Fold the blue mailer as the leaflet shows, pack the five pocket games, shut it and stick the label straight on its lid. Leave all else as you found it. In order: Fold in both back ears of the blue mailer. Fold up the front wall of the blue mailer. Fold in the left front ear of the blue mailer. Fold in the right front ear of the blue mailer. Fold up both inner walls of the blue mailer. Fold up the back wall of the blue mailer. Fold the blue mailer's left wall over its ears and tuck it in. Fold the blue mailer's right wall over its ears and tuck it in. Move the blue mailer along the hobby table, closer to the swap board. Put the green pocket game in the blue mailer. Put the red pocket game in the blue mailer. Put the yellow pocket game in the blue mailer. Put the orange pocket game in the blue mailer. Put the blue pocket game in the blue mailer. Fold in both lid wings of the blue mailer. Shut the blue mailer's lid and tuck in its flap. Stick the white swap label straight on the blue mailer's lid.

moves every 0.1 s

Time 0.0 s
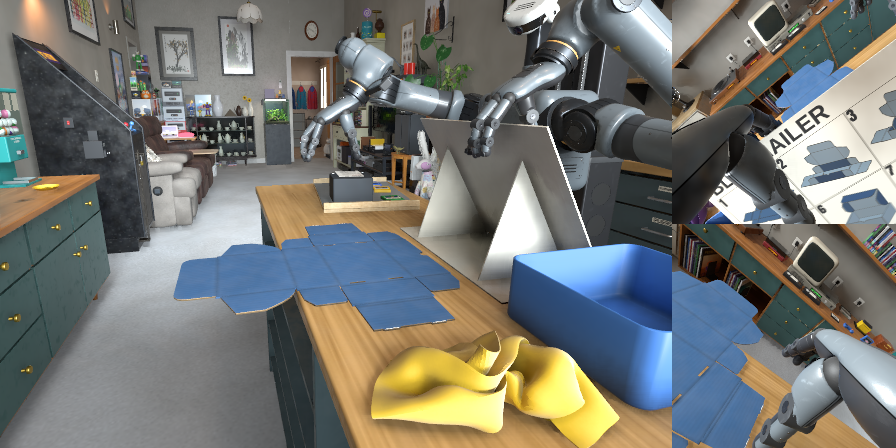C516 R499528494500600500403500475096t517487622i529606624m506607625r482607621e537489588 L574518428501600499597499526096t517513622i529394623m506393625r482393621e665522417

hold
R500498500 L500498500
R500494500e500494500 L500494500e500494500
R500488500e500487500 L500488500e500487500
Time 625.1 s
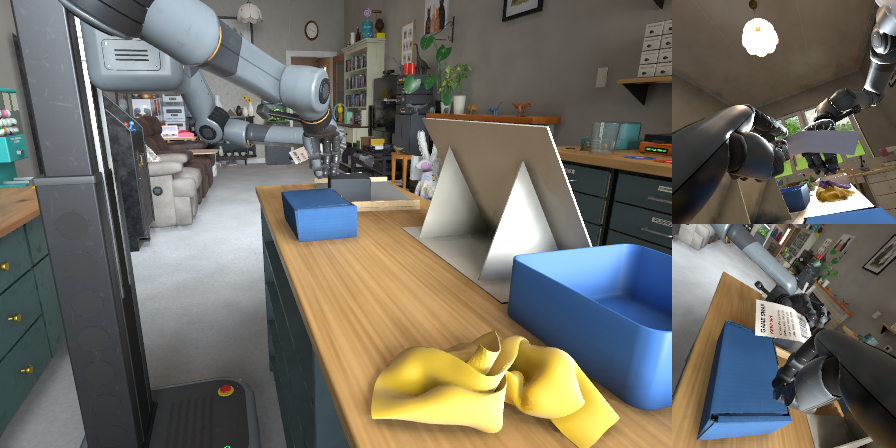C516 R493535478504598520521479596000t516542623i524551625m506550624r487551621e444468371 L496532515503532405467590530020t525434609i528400626m506396625r487460566e407514579

R500500499500502500500
R502504498498507501500t503518492i499488495m500495498
R504507496497513502500t505531483i498481490m500491495
R506509495496517502500t506537478i498477487m500489494
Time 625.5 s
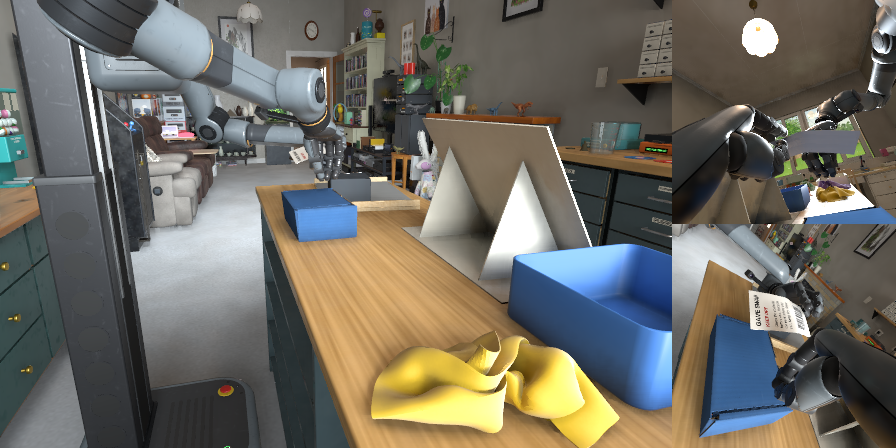C516 R494537477505598517534483592000t516544622i524551624m506549624r487551621e441473371 L496532515503532405467590530020t525434609i528400626m506396625r487460566e407514579

R506509495496517501500
R505509496496517501500t507534479
R504509497496517502500
R503508499496517502500
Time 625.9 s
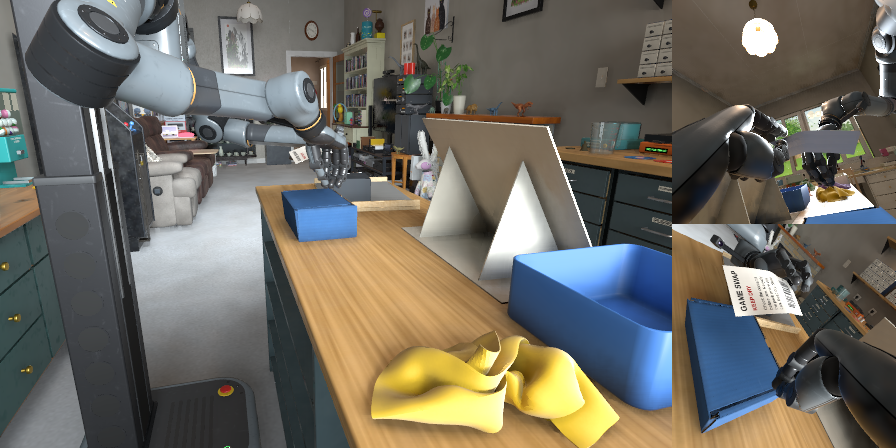C516 R496540475506599510555488583000t515546621i524551624m506550624r487551621e432486375 L496532515503532405467590530020t525434609i528400626m506396625r487460566e407514579

R502508501497517502500
R501507504497517502500
R499507507497517503500
R498507508497517503500
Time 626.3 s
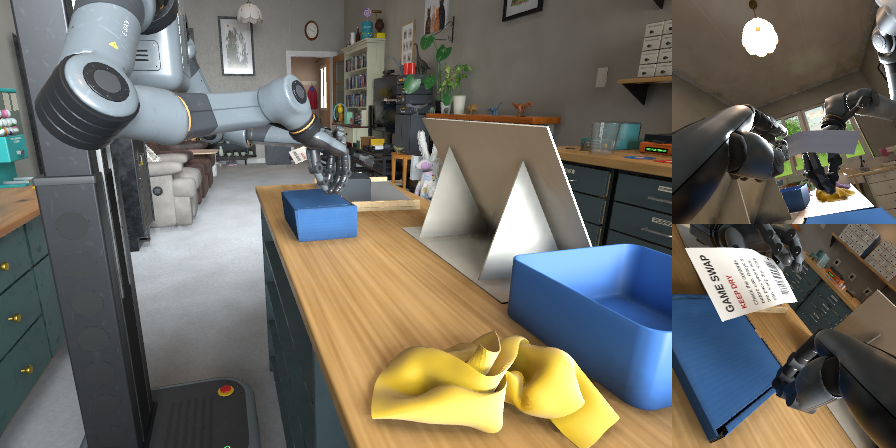C516 R497544476503600504577495564000t515546621i524551624m506550624r487551621e427499383 L496532515503532405467590530020t525434609i528400626m506396625r487460566e407514579

R498507509498517502500
R497507510498517502500
R496507511498517502500
R497506511498517502500
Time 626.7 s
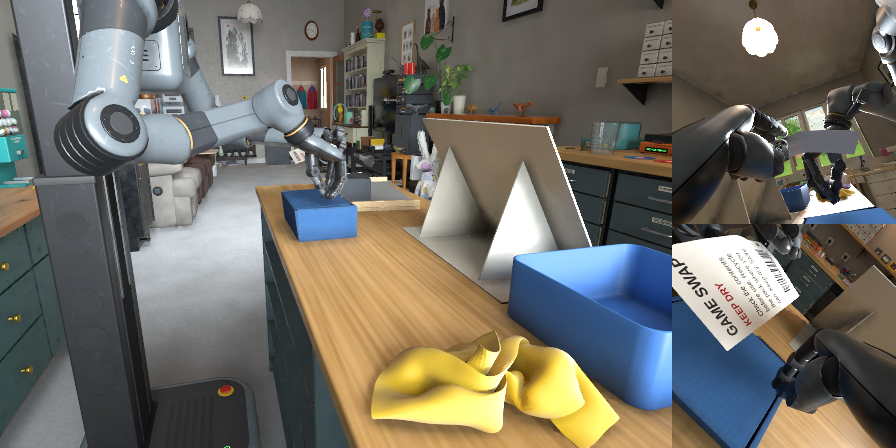C516 R495547481500600501591499541000t515546621i524551624m506550624r487551621e423510394 L496532515503532405467590530020t525434609i528400626m506396625r487460566e407514579

R497506510498516503500
R498504506499510502500
R499501502
hold
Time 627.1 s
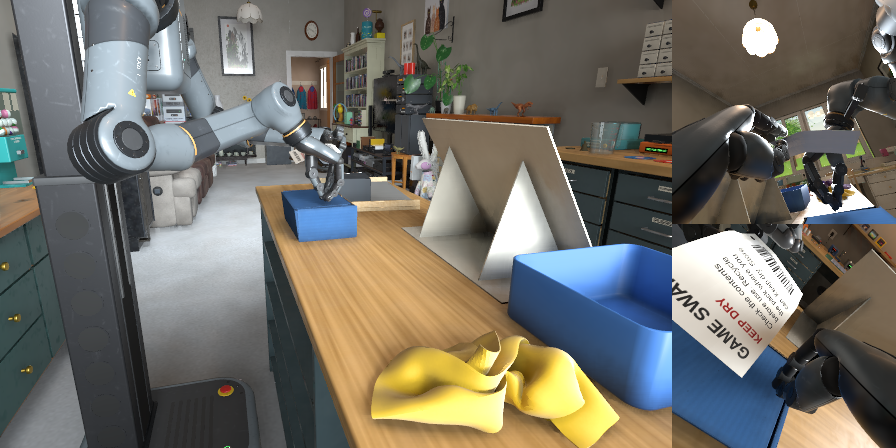C516 R494548483498600500596502530000t515546621i524551624m506550624r487551621e422514402 L496532515503532405467590529020t525434609i528400625m506396625r487460566e407514579

hold
hold
hold
hold
R500500500t505524488i499485493m500492496
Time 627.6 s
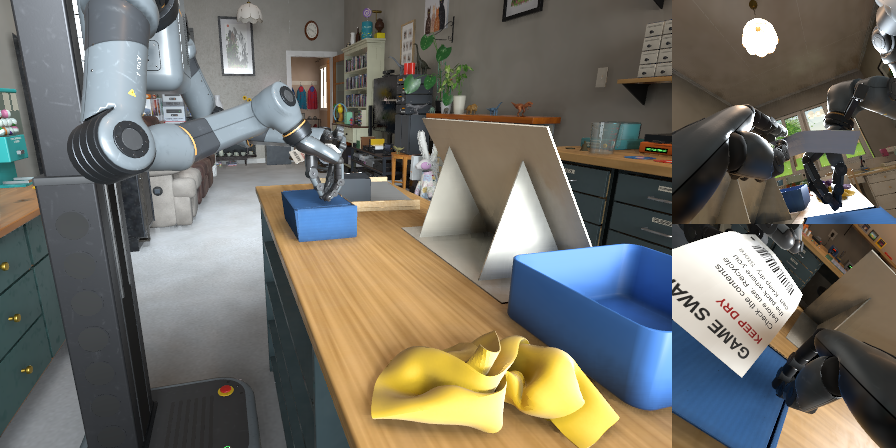C516 R495548483498600500595502530000t515546621i524551624m506550624r487551621e422514401 L496532515503532405467590529020t525434609i528400625m506396625r487460566e407514579

Rt503509498i501509502m500505501r500506501
Rt497466505i504541501m500538504r498527504
Rt496437497i507570487m500565493r495556497
Rt499425488i507564482m500570483r494565486
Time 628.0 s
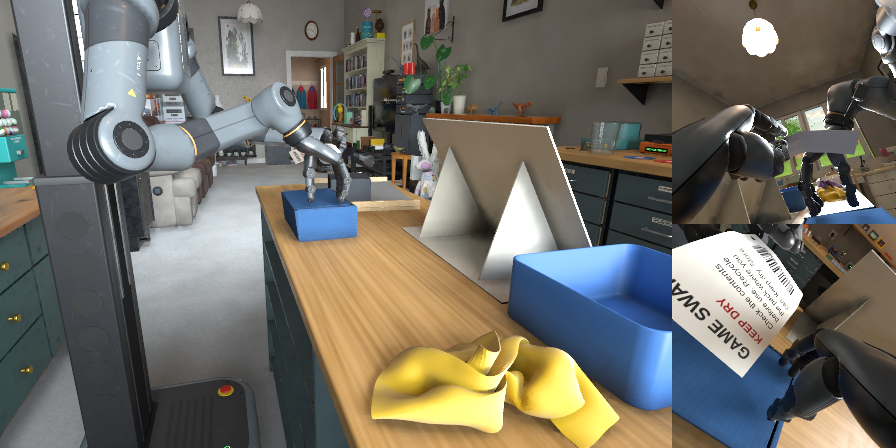C516 R495548483498600500595502530079t513505626i529604622m506598625r484591623e422514401 L496532515503532405467590529020t525434609i528400625m506396625r487460566e407514579

Rt504448484m500544482r495551480
Rt504471484
Rt502484489i501506495m500507494
Rr500504497
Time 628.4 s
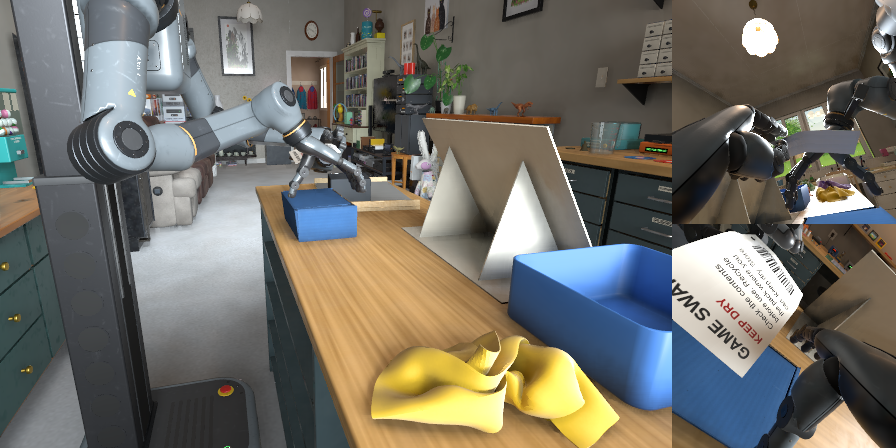C516 R495548483498600500595502530096t518473615i532628608m506629609r480629605e422514401 L496532515503532405467590530020t525434609i528400625m506396625r487460566e407514579

Rt499486490
hold
hold
hold
R499511503500502500500
